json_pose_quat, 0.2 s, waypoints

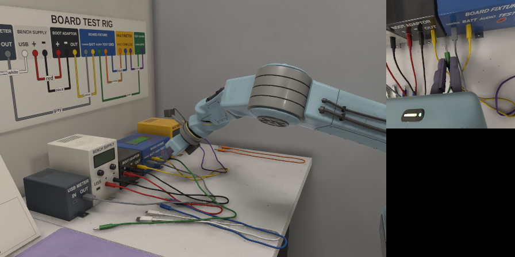R 753 -24 78, 71 6 -71, 8 -100 0, 8. Base. Camera 279 797 393, 42 -88 -24, -90 -43 0
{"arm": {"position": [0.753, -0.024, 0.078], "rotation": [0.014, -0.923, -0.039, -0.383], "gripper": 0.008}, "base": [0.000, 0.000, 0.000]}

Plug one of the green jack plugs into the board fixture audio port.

{"arm": {"position": [0.756, -0.072, 0.077], "rotation": [0.006, -0.924, -0.019, -0.383], "gripper": 0.000}}
